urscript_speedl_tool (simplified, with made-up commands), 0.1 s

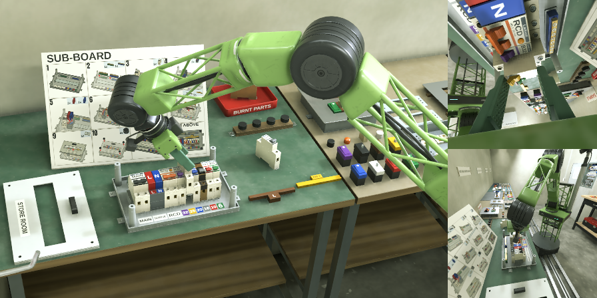R -34 1054 1307, 53 83 19, -33 0 94, 45. Base. Camera 1165, 3 61 79, 100 -5 0

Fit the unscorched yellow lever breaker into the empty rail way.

speedl(in_tool([0.054, -0.004, 0.075, 0.00, 0.00, 0.00]), a=5)
rq_move(167)
set_base([0.000, 0.000, 0.00])
